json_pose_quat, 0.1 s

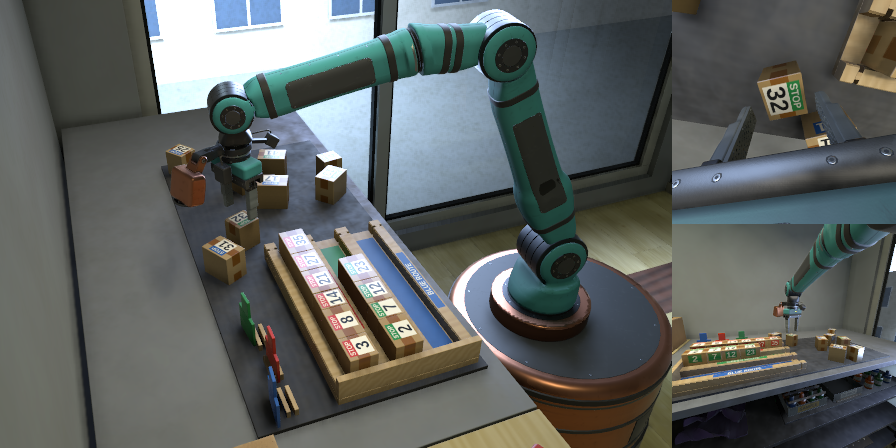R 819 152 104, -1 0 -100, -69 72 1, 66. Camera 676 1324 852, -4 -83 -56, -100 5 0
{"arm": {"position": [0.819, 0.152, 0.104], "rotation": [0.002, 0.374, -0.927, -0.003], "gripper": 0.066}}

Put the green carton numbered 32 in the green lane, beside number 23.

{"arm": {"position": [0.819, 0.152, 0.100]}}
